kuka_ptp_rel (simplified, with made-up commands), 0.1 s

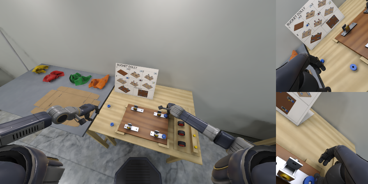R joints 64 49 -110 86 12 -54 69, 506 -258 46, 0 0 -100, 96 -27 0, 31, tips 19 30 122, 24 75 125, 6 75 125, -10 40 66, -21 39 59. L joints 84 89 -124 108 70 -21 8, 411 309 162, 1 0 -100, -91 42 -1, 42, tips 15 -18 124, 24 -75 126, 6 -76 125, -10 -40 66, -22 -39 59. Torso joints 699. Base. Head 0 49. Camera 112 0 758, 66 0 -75, 0 -100 0

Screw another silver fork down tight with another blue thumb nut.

R: PTP_REL {A1 -0.48, A2 -0.14, A3 -0.67, A4 0.76, A5 -0.80, A6 -0.97, A7 1.43}
R: GRIP(39.1)
R: SET_thumb({thumb_x -0.5, thumb_y -1.6, thumb_z 0.6})
L: PTP_REL {A1 -0.07, A2 0.10, A3 0.04, A4 -0.01, A5 0.19, A6 -0.01, A7 -0.05}
L: GRIP(42.4)
